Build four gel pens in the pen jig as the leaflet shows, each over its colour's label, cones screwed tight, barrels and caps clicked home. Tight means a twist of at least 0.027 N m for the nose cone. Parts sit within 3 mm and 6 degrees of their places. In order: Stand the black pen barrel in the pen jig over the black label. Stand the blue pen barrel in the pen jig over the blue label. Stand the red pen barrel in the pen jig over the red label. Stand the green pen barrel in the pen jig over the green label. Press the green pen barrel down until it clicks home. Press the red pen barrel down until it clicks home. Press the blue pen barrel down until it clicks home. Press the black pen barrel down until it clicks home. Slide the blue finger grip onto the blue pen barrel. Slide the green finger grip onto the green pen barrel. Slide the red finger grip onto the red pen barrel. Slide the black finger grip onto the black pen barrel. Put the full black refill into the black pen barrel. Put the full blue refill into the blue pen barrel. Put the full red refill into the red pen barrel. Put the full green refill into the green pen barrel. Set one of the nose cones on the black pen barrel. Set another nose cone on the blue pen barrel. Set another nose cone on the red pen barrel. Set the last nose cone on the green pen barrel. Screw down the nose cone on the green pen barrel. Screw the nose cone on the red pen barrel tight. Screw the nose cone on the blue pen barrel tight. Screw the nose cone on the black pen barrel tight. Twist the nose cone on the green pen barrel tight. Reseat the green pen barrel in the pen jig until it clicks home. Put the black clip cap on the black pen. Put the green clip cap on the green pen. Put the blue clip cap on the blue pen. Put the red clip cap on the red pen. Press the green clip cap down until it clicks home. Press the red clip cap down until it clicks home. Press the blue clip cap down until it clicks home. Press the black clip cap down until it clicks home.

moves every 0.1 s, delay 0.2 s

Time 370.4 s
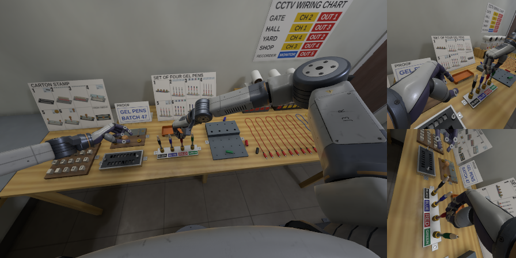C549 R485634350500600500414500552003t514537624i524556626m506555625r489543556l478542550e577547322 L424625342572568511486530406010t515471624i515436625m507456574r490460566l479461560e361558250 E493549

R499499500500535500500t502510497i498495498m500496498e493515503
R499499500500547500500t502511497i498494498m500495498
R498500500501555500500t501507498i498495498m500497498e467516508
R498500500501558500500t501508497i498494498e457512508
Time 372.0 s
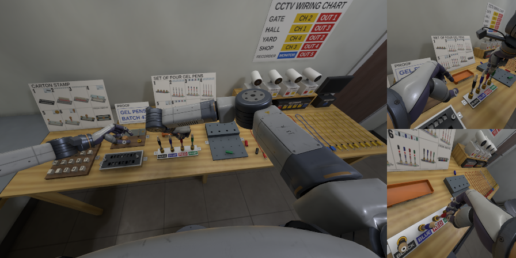C549 R484635350500600500577500564003t514538624i524556626m506555625r489543556l478542550e544568324 L424626342572568511486530406010t515471624i515436625m507456574r490460566l479461560e361558250 E493549

R500499501r500500501l501500501
hold
hold
Rt502508498i499496499
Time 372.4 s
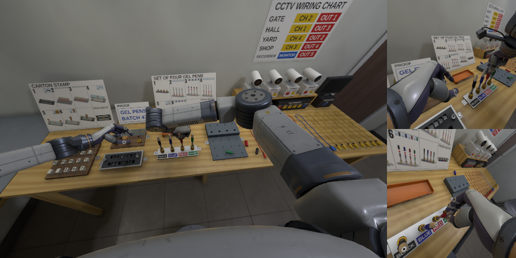C549 R484635350500600500577500564003t514537624i524555625m506555626r490542556l478542551e544568324 L424626342572568511486530406010t515471624i515436625m507456574r490460566l479461560e361558250 E493549

Rt501504499i499498499m500499499
Rt500499500i500500499m500501500
R500499500t500498500i500502500m500502500
Rt500496500i500504500m500504500
Rt501494500i500506501m500508500r500500502l500499502
Rt501496500i500505500r500500504l500499503
Rm500503500r500499503l501498505
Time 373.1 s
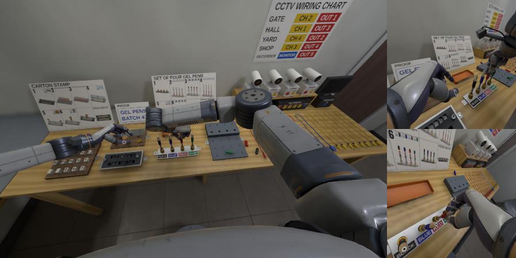C549 R484635350500600500577500564010t514533625i524559625m506558626r490542557l478542552e544568324 L424626342572568511486530406010t515471624i515436625m507456574r490460566l479461560e361558250 E493549

Rr501497504l500499503
R500500500500486500500r500498504e508493502
R500500500500465500500r500498503l500500502
R502500500500449500500r500500502e538480504
